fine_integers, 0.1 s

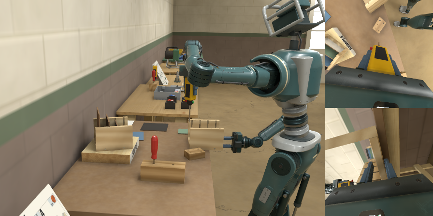R 390 -15 14, 73 68 0, 0 0 -100, 32. L 373 302 355, 0 0 -100, -100 2 0, 42. Base. Camera -550 1544 680, 64 -72 -25, -75 -67 1
39021,-1531,1362,-14723,6463,-6384,3182,37312,30212,35481,-21927,22464,-5,4182,0,0,0

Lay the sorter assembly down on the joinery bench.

37528,-2939,2459,-14697,6456,-6382,3182,37307,30179,35582,-21924,22460,-2,3199,-15,12,0
